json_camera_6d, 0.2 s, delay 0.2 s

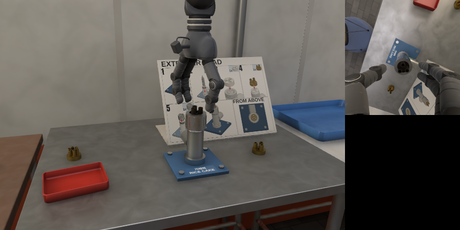R 63 -41 739, -1 95 32, -60 -27 75, 80, tips 0 -52 177, 15 50 178, -15 50 178. Camera 401, 1 -95 -33
{"arm": {"position": [0.063, -0.041, 0.739], "rotation": [-0.798, 0.186, -0.573, -0.603, -0.266, 0.752], "gripper": 0.080, "thumb": [0.000, -0.052, 0.177], "index": [0.015, 0.050, 0.178], "middle": [-0.015, 0.050, 0.178]}}

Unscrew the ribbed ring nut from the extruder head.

{"arm": {"position": [0.066, -0.013, 0.750], "rotation": [-0.816, 0.185, -0.548, -0.578, -0.270, 0.770], "gripper": 0.067, "thumb": [0.000, -0.045, 0.177], "index": [0.015, 0.043, 0.178], "middle": [-0.015, 0.043, 0.178]}}
